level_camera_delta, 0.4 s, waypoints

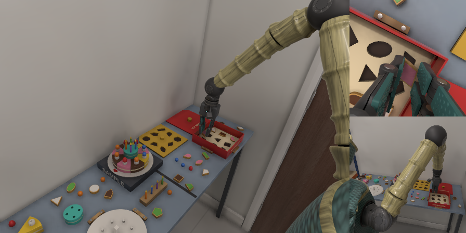R 215 648 924, -1 100 0, -89 0 46, 21. Base. Camera 714, 5 53 84, 100 -10 0

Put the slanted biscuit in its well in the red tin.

R500515498500500500479 B500500501
